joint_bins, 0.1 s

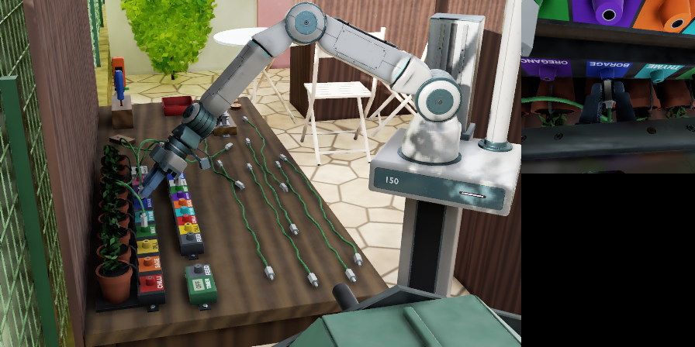R joints 70 58 16 81 64 7 -91, 482 -611 62, 56 -41 -72, 59 80 0, 15. Torso joints 563. Base. Camera 1598 256 699, -83 -40 -39, -44 90 0

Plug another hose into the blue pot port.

129 129 130 128 128 127 126 0 128 128 128 128
